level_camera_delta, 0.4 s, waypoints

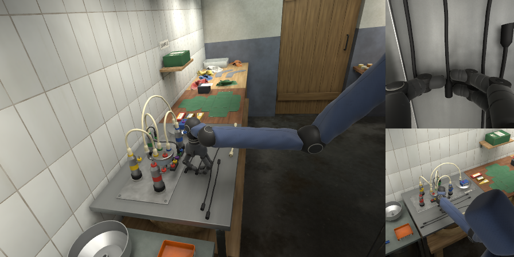R -52 699 855, -1 100 1, 93 1 -36, 9, tips 0 -19 158, 15 9 160, -15 16 159. Base. Camera 701, -5 47 88, 99 12 0

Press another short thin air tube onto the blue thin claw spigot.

R500501500500500500498t500501500i500496500m500500500 B500500500
